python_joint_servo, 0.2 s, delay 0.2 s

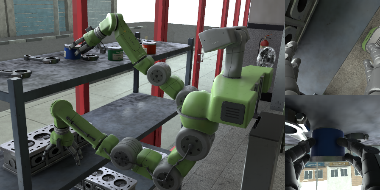R joints -12 92 21 28 143 105 60, 805 -59 1608, 81 11 -58, -13 99 0, 39, tips 18 -39 146, 18 16 144, -18 31 146, -18 -55 147. L joints 7 27 63 29 137 141 148, 659 220 1197, 19 -17 -97, -90 -43 -10, 126, tips 18 74 147, 18 -74 147, -18 -74 147, -18 74 147. Torso joints 847. Camera -184 1065 1861, 46 -84 -31, -87 -49 3
right.servo_j([-0.212, 1.614, 0.370, 0.488, 2.496, 1.835, 1.042])
right.gripper.move(0.039)
right.move_thumb(0.018, -0.039, 0.146)
right.move_index(0.018, 0.016, 0.144)
right.move_middle(-0.018, 0.031, 0.146)
right.move_ring(-0.018, -0.055, 0.147)
left.servo_j([0.119, 0.480, 1.100, 0.514, 2.391, 2.457, 2.586])
left.gripper.move(0.126)
left.move_thumb(0.018, 0.074, 0.147)
left.move_index(0.018, -0.074, 0.147)
left.move_middle(-0.018, -0.074, 0.147)
left.move_ring(-0.018, 0.074, 0.147)
torso.move(0.847)

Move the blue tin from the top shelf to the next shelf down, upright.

right.servo_j([-0.212, 1.612, 0.372, 0.491, 2.497, 1.834, 1.042])
right.gripper.move(0.024)
right.move_thumb(0.019, -0.036, 0.146)
right.move_index(0.019, 0.009, 0.142)
right.move_middle(-0.018, 0.018, 0.143)
right.move_ring(-0.017, -0.037, 0.147)
left.servo_j([0.119, 0.480, 1.097, 0.515, 2.393, 2.455, 2.587])
